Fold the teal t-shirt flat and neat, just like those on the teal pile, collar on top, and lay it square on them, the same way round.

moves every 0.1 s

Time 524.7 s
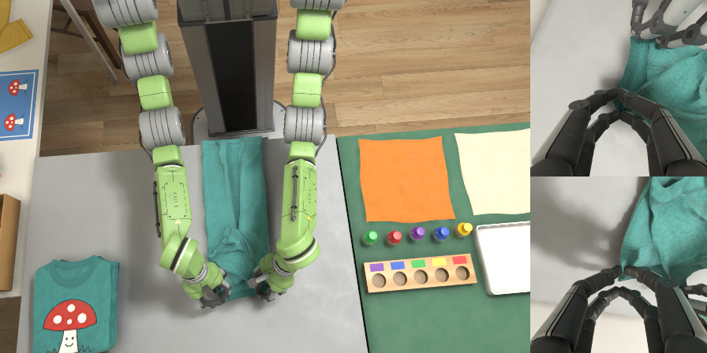C571 R469782263523593471582498557000t518499647i518515646m482506647r482496647e439729357 L500782268472592473452511587000t519502646i518493648m482496647r482509645e524734362

hold
R500499501
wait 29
R500495503499500500500 L500495503499500500500
R500490504498500500500 L500489505498500499500
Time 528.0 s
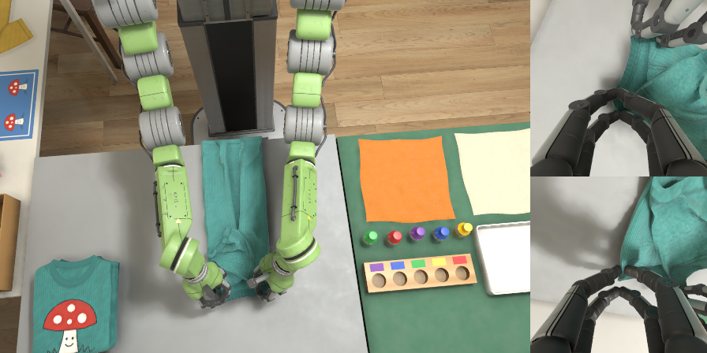C571 R469781263522593470582499557000t518499647i518515646m482506647r482496647e439729358 L500782268472592473452511587000t519502646i518493648m482496647r482509645e524734363

R499485507497500499500 L500483507497500499500
R498481509497500499500 L499479509497500500500
R498480510497500500500 L499478511497500500500
R499480510497500500500 L499479511497501500500
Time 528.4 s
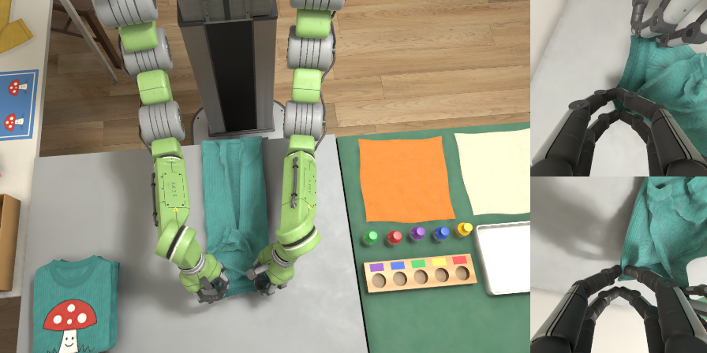C571 R468775266523591467582500557000t518499647i518515646m482506647r482496647e439730362 L500775271472591469452515587000t519502646i518493648m482496647r482509645e524736366

R499480512497501499500 L499480511497501500500
R499480512497501499500 L499480512497500499500
R498480513497501499500t500518490i500476489m500474485r500527484 L499481514497500499500
R498480514497501499500t500517490i500477490m500476486r500525485 L499481514497500500500
